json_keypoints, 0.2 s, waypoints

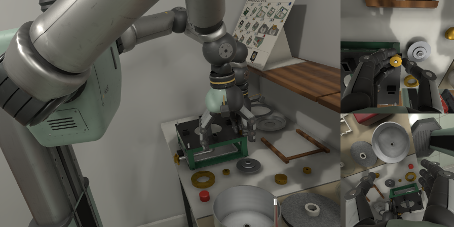R 409 -31 1093, 0 0 -100, -100 5 0, 99, tips 0 -59 145, 23 58 147, 0 58 147, -23 58 147. L 510 317 922, 0 0 -100, 15 -99 0, 22, tips 0 17 144, 23 -10 145, 0 -22 147, -23 -10 145. Base. Camera 338 -659 1448, -10 92 -38, 99 3 -17
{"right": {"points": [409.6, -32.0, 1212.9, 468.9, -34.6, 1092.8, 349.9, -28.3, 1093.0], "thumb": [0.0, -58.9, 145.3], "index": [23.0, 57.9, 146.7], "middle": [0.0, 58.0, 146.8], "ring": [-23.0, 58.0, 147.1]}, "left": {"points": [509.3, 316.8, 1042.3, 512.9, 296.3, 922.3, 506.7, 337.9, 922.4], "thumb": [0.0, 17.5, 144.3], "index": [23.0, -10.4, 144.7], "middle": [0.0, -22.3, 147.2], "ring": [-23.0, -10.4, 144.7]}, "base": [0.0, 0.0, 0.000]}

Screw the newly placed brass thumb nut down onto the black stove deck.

{"right": {"points": [409.4, -31.6, 1213.2, 469.0, -34.3, 1093.1, 349.5, -28.0, 1093.3], "thumb": [0.0, -59.0, 145.2], "index": [23.0, 57.6, 146.6], "middle": [0.0, 57.5, 146.7], "ring": [-23.0, 57.6, 147.0]}, "left": {"points": [508.7, 318.3, 1042.2, 511.2, 304.8, 922.2, 507.1, 331.9, 922.2], "thumb": [0.0, 13.7, 142.9], "index": [23.0, -9.9, 144.7], "middle": [0.0, -17.6, 145.7], "ring": [-23.0, -9.8, 144.7]}, "base": [0.1, 0.1, 0.000]}
